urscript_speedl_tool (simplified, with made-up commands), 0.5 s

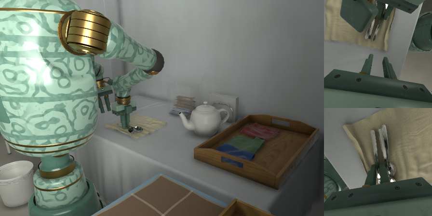R -201 475 1190, -2 100 3, 74 0 67, 11. L -311 416 1278, 18 97 -16, -69 1 -73, 28. Base. Camera 495, -1 31 95, 100 5 0

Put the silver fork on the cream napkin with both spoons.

right: speedl(in_tool([-0.002, 0.000, -0.002, 0.00, -0.01, 0.00]), a=5)
right: rq_move(222)
left: speedl(in_tool([0.000, 0.000, 0.000, 0.00, 0.00, 0.00]), a=5)
left: rq_move(189)
set_base([0.000, 0.000, 0.000])
